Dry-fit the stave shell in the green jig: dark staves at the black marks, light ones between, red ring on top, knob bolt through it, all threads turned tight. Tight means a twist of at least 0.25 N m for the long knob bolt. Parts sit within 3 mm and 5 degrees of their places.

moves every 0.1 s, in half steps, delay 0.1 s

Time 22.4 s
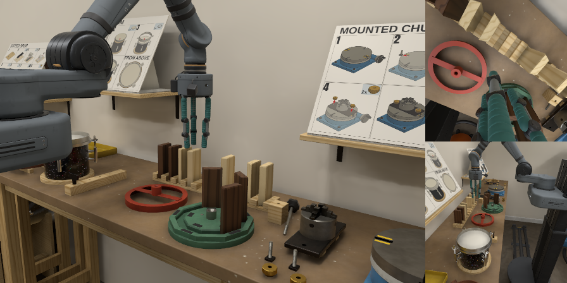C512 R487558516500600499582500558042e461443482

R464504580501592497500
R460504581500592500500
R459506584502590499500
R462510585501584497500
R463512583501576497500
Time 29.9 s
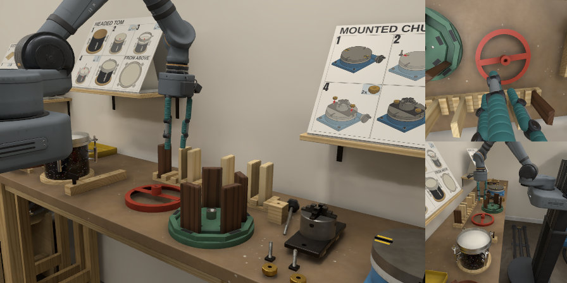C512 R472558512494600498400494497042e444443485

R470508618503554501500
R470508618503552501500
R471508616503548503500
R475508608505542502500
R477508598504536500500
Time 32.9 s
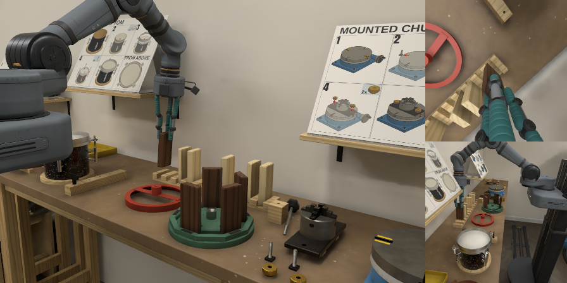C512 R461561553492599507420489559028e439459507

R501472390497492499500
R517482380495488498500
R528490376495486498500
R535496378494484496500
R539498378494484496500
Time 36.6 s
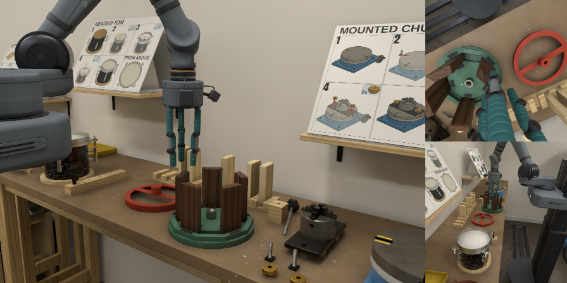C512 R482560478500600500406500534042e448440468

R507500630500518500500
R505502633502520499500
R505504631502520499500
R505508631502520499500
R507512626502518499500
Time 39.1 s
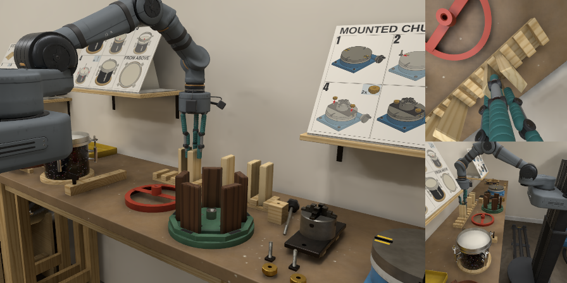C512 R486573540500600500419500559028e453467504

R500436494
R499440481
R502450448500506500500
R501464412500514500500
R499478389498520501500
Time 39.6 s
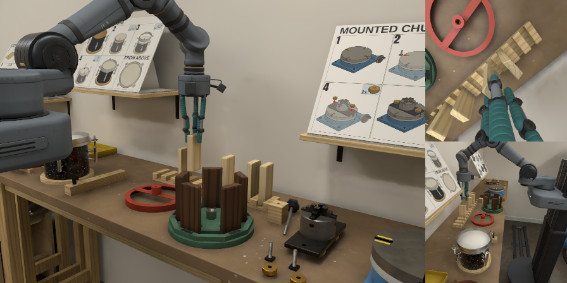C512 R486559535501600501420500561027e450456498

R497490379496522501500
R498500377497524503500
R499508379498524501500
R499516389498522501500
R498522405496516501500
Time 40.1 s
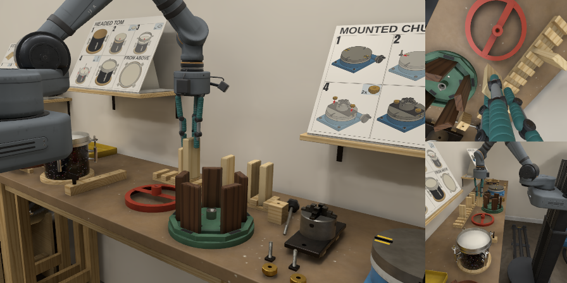C512 R486557503500600501435499576027e447444480

R499528434496510501500
R502530465498506501500
R501520487
R500508496
hold
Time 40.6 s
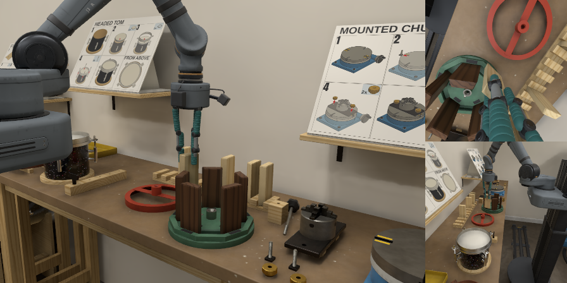C512 R486563487500600500442500582027e451445474

hold
R511510485
R520522473498498501500
R520528473
R513528484
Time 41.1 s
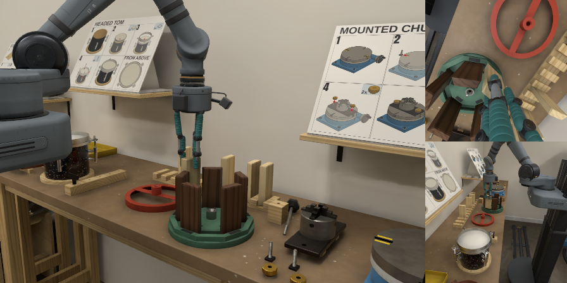C512 R488566484499600500442500581027e454446473

R504526494
R499524498499500498514
R499516498
hold
hold
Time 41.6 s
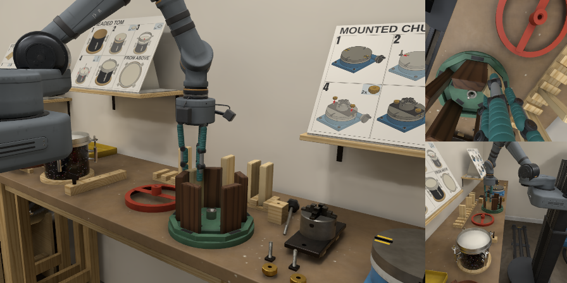C512 R490572482500600499441501581035e458450473

hold
hold
R501474502
R501446504
R507436512
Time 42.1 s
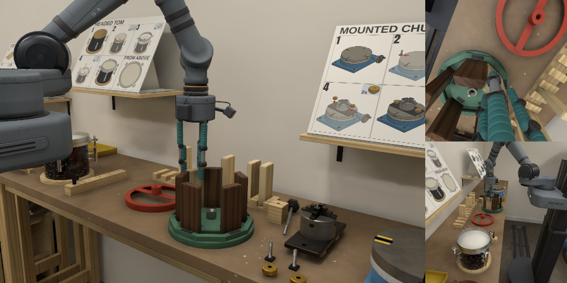C512 R490569482500600499442501581042e457449472

R514444525501496502500
R529466549501490502500
R545488575500484500500
R554504593500476500500
R559508604502472499500
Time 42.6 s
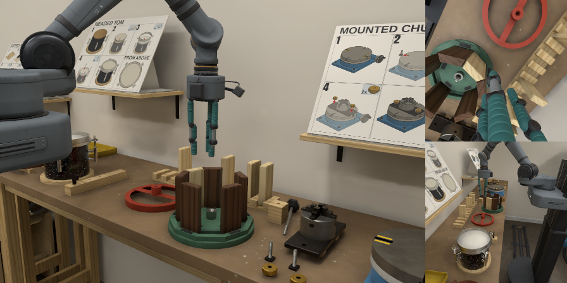C512 R497558495500600499434501575042e455446476

R558512602502474499500
R552514592502478499500
R542514572504484499500
R529512549504490499500
R514506527
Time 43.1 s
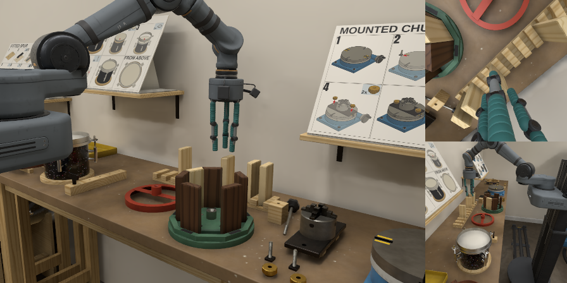C512 R510562519499600499421500561042e467460489

hold
hold
hold
R506522500502498499500
R509544501
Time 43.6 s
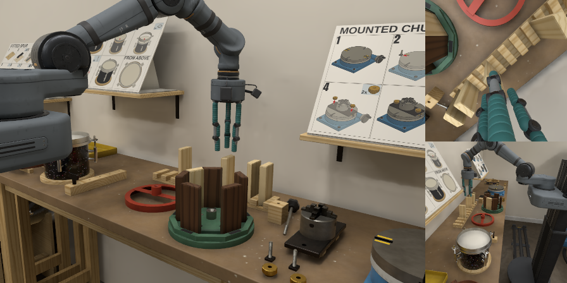C512 R512562521500600500420500560042e469462490

R506550500
R502542499499500498476
R500528500
R500512500
R500504500
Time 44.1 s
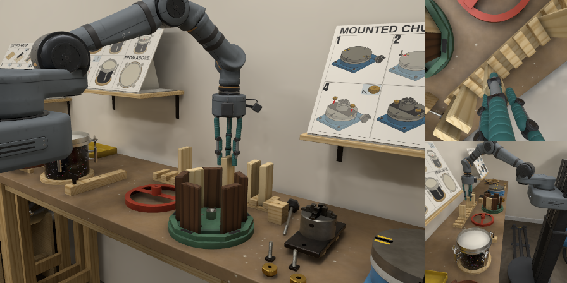C512 R513573521500600500419500559031e472469492

hold
hold
R500474500
R500442500
R499408496
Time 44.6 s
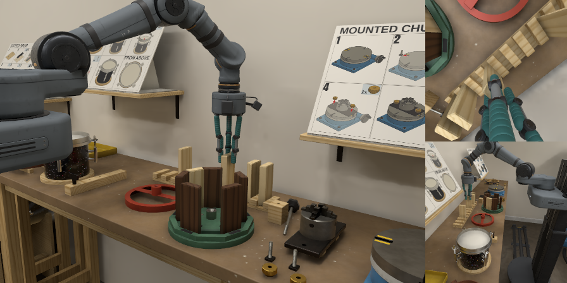C512 R513569521501600500419501559028e471467492

R496386491
R487382477
R476390460
R462410433499500503500
R450430412
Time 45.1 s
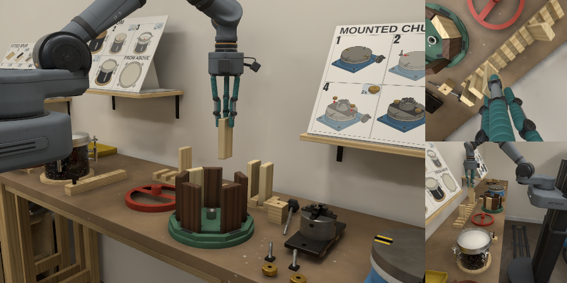C512 R509540514502600501419501559027e463450484

R440456399
R435476390
R434492388497496503500
R433498386497488503500
R433500386497464503500
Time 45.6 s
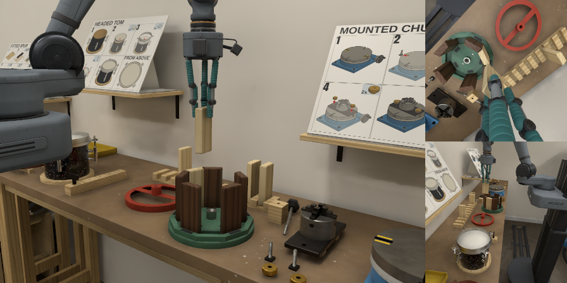C512 R493532486501600501418500557027e444434467

R434502388497440503500
R440512399499430503500
R450526414498430501500
R468558444496432501500
R483588472497436503500e552514502
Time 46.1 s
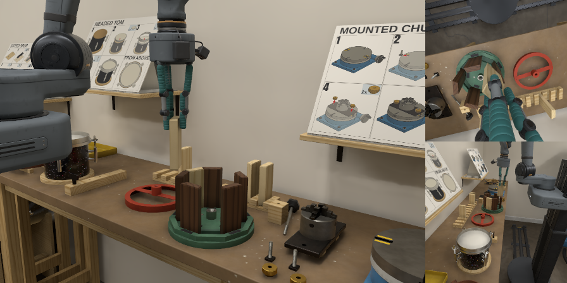C512 R477536459502600501400501504027e429428456

R494602489499448503500e572528509
R497598499499464498500e567536509
R496578500499482498500e552536506
R497552499e529532504
R500526500
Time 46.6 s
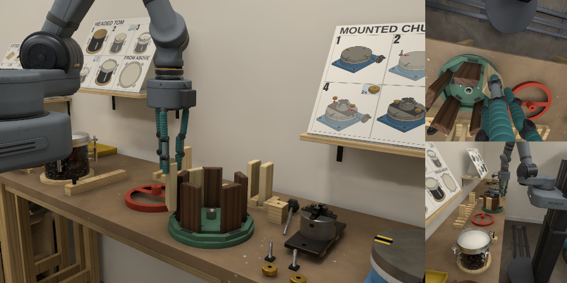C512 R476561457499600500405499470027e446435457

R500508500499500498500
hold
hold
R517512506499500498500
R533524513
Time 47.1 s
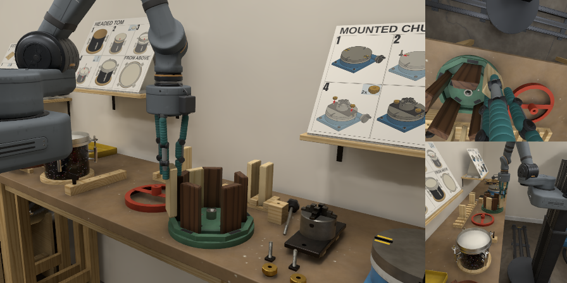C512 R476563457500600500405500470027e448438457

R528528513
R518526508
R508526503
R503524501499500498514
R500514500
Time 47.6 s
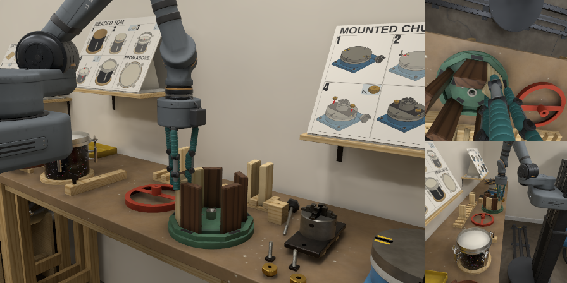C512 R482571459500600500405500470027e456444458

R500504500
hold
hold
hold
hold
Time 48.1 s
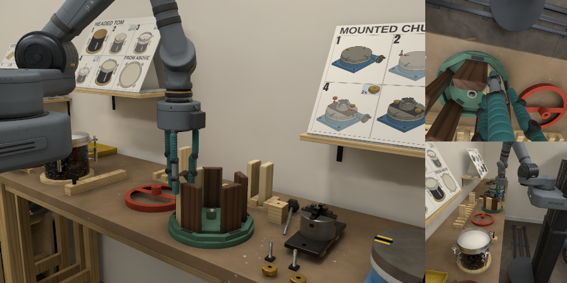C512 R482572459501600499405501470042e457445459

hold
R500496500
R500476500
R503454501
R514442510500502500500
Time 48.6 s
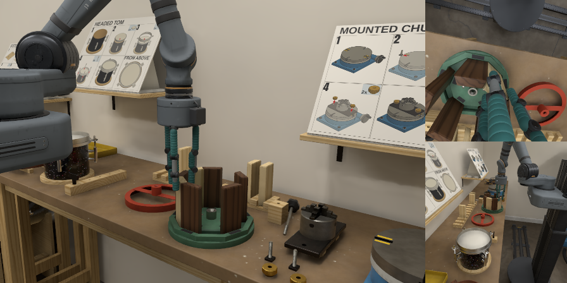C512 R482568459501600499405501470042e456443459

R529444521500508500500
R554466540501520502500
R576486555501532502500
R591500564501542502500
R595502569500548500500
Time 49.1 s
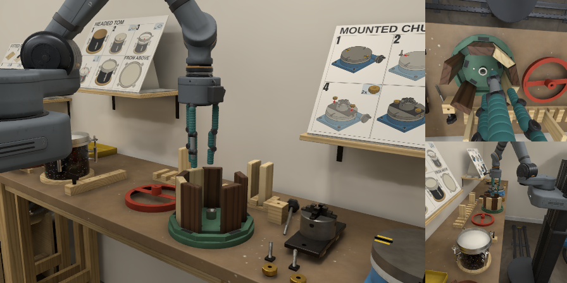C512 R495558469500600499401500488042e454441462

R595504571501552497500
R596506573501552497500
R596510573501552497500
R597512570503552497500
R591512564503544497500
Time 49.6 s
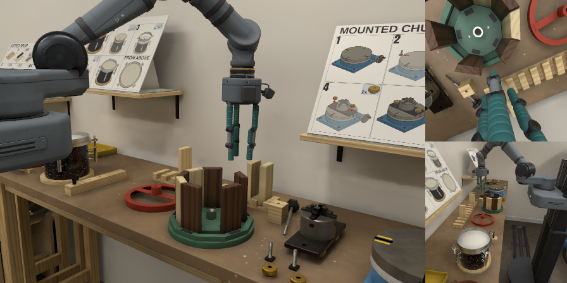C512 R521560489499600498407500536042e472454472

R580510558503536497500
R562510545503526497500
R544508532504516499500
R523504517502508499500
hold
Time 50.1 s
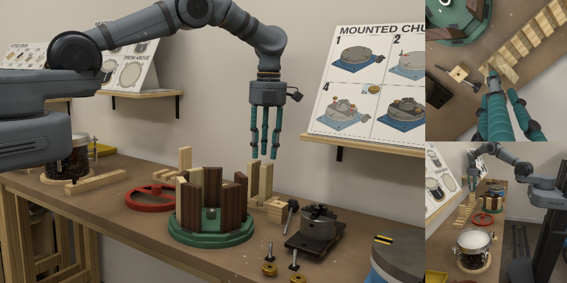C512 R538562501499600499419500559042e487470478

R500500500501500497500
hold
hold
hold
hold
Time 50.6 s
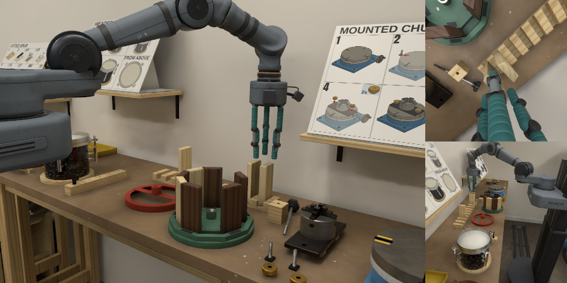C512 R538562501500600500420500559042e487471478

R504522500
R507544502
R507550502
R504544500500500500476
R500528500
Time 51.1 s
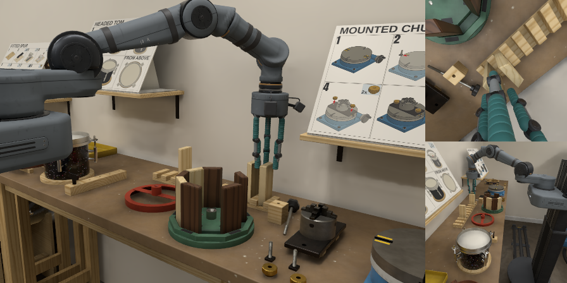C512 R540571501500600500420500559042e489476478

R500512500
hold
hold
hold
R500474500
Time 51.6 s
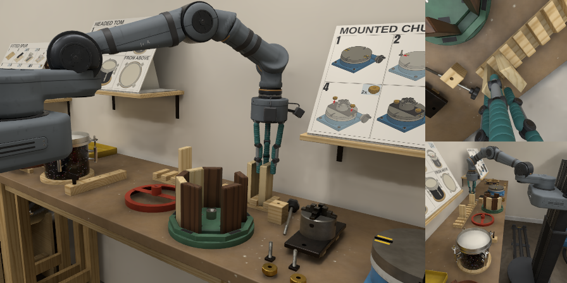C512 R539573501500600500420500559028e490478479

R500442500
R497408497
R494386489500498500500
R486380475500488500500
R477388455501472502500
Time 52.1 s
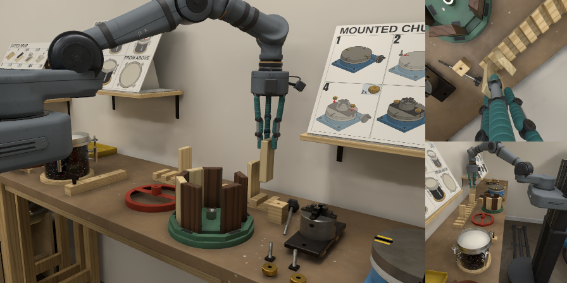C512 R539552500501600500419501558028e487467476

R463408431499450503500
R453430409499432503500
R443458395499418503500
R440480386499410503500
R439492384499404503500
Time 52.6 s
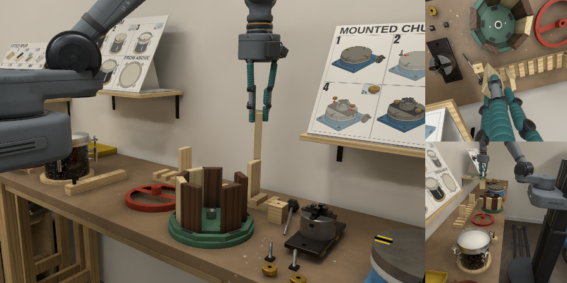C512 R527533477501600501400501503027e473445463

R438498387499402503500
R438500387497402503500
R438502387497402503500
R439514390499406503500
R443532402499412503500
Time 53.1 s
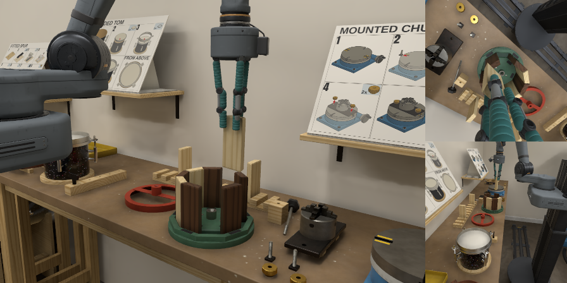C512 R510533447501600500437501422027e459433448

R456562433499422503500
R469586469499434503500
R483600500498448501500
R494596517500464500500
R497574520500482500500
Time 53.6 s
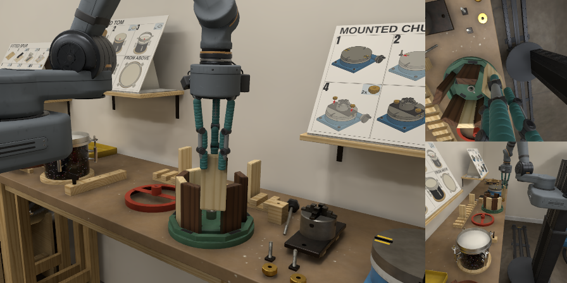C512 R501554436500600500494500400027e463433440

R499550515
R499526509
hold
hold
hold
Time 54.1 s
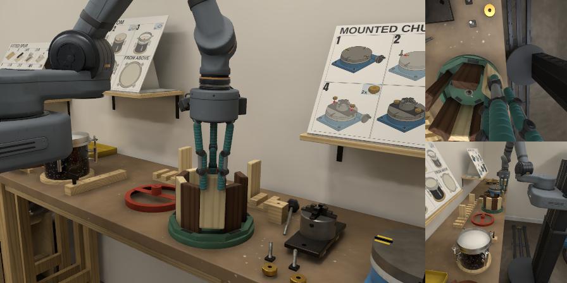C512 R501563439500600500499500400027e472439441

R497512516
R495524532
R495528532499498498500
R497526520
R498526507
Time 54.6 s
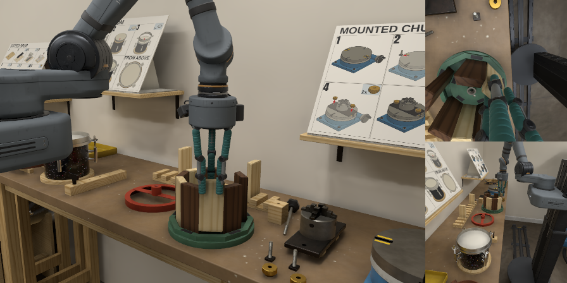C512 R500568444500600500500500400027e474441444

R500524500500502500514
R500514500
R500504500500500500500
hold
hold
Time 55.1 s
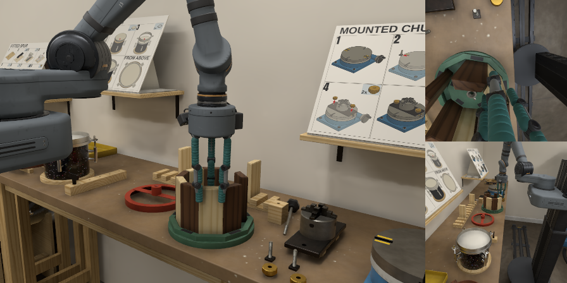C512 R500572445501600500499500400042e477444445

hold
R501472502
R502444506500498500500
R514438525500494500500
R527446550501486502500
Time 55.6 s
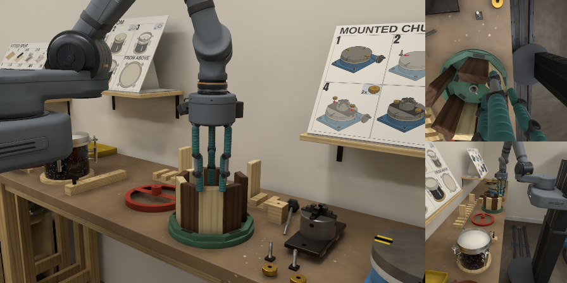C512 R501564446501600500500500400042e473440446

R545468584501470502500
R557490607500456500500
R563500615500446500500
R564502619500440500500
R562504618502438499500
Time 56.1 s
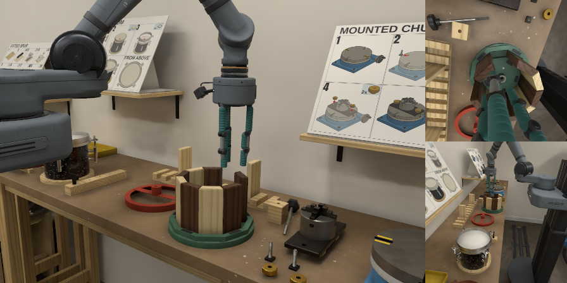C512 R515558471500600499536499407042e474442458

R562506618502440499500
R561510611502446499500
R556514603504454499500
R542516578504466499500
R529514555504478499500
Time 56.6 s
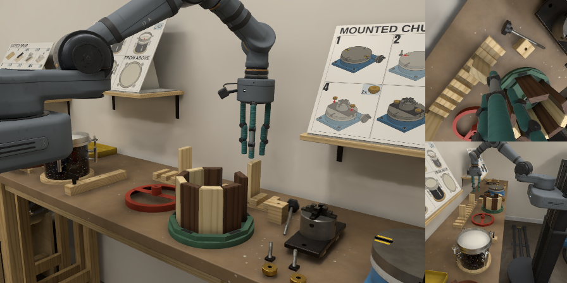C512 R530561500499600499576500435042e485458474

R516506530
hold
R502500499
hold
R500504500
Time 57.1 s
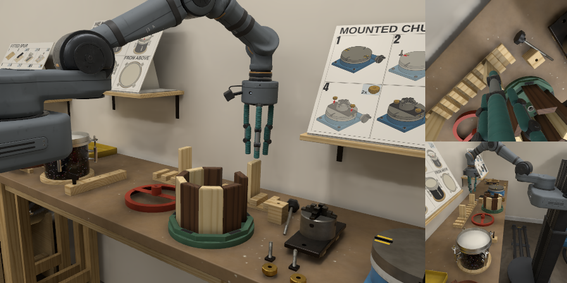C512 R533562505500600500580500441042e488464477

R498522501
R496542500
R496548500
R498544501499500498476
R500528500
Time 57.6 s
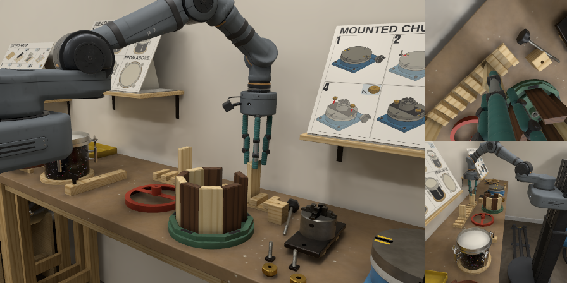C512 R532571505500600500580500440042e489467478

R500512500
hold
hold
hold
hold
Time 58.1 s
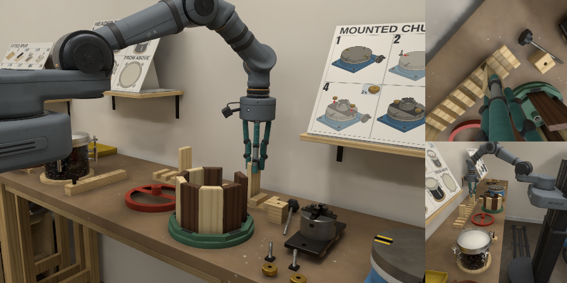C512 R532573506500600500580500440028e489469479

hold
R500476500
R499450498
R500436494
R502438482501498502500
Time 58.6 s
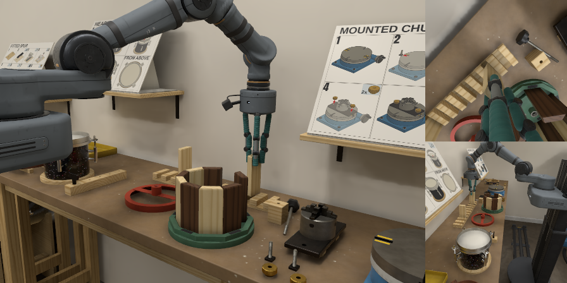C512 R532566505501600500580499440028e488466478

R504450449501494502500
R506464414501488502500
R505480389501482502500
R503492379498476501500
R501500380498476501500
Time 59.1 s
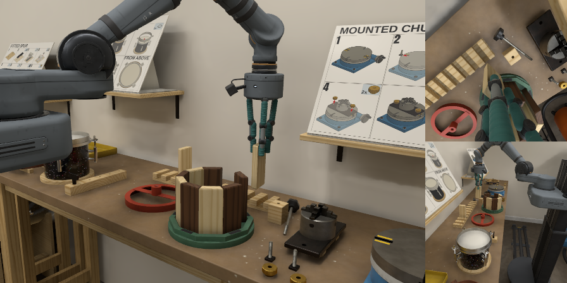C512 R533556485501600501587500450027e486454466

R497506384498476501500
R484516397499480503500
R475524417499484503500
R470528454498490501500
R470526483
